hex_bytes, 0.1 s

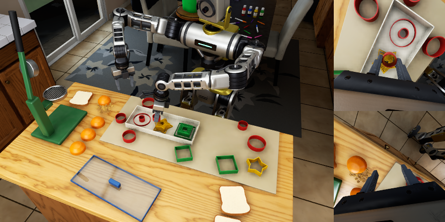R -229 821 1048, 0 100 0, 91 1 42, 64. L -52 825 821, -16 99 2, 9 -1 100, 38. Base. Camera 1843, 0 69 72, 100 1 0

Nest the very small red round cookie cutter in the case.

8008008008008008006AA8DF85282D800800800C18800800800
